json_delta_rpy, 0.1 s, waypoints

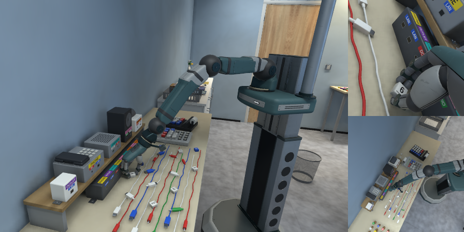R 758 124 816, 5 -4 -100, 97 22 4, 20, tips 15 24 125, 24 60 126, 7 58 126. Base. Camera 846 963 1373, -29 -90 -32, -96 29 5

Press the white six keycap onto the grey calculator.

{"arm": {"position": {"x": 0.0, "y": -3.3, "z": -0.4}, "rotation": {"roll": 0.0, "pitch": 0.3, "yaw": -0.2}, "grip": 0.04, "thumb": {"thumb_x": 1.1, "thumb_y": 12.1, "thumb_z": -3.3}, "index": {"index_x": -1.0, "index_y": -3.0, "index_z": -2.0}, "middle": {"middle_x": -1.0, "middle_y": -2.0, "middle_z": -2.0}}, "base": {"forward": -0.1, "left": 0.0, "turn_left": 0.0}}
